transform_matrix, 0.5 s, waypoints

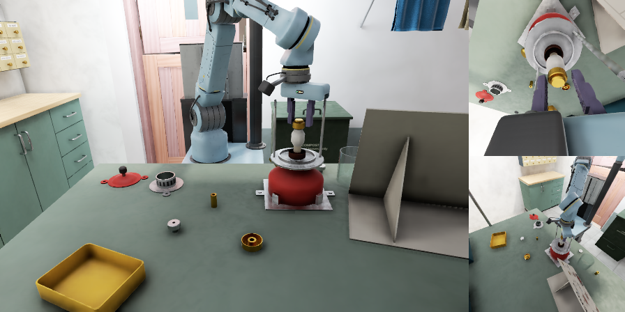R 469 273 203, 1 1 -100, 58 81 1, 36. Base. Camera 1184 180 405, -92 -7 -39, -6 100 -3
matrix: -0.814 0.580 0.010 0.469 0.580 0.814 0.005 0.273 -0.005 0.010 -1.000 0.203; gripper: 0.036
base: 0.000 0.000 0.000

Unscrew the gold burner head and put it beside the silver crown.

matrix: 0.073 0.997 0.008 0.461 0.997 -0.073 0.004 0.286 0.005 0.007 -1.000 0.203
